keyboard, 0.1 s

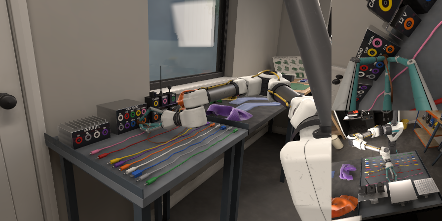R -113 330 998, -78 27 56, 22 96 -16, 4, tips 0 -13 196, 3 4 198, -4 6 198. Base. Camera 357, 0 26 97, 100 0 0

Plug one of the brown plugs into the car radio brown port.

> z49
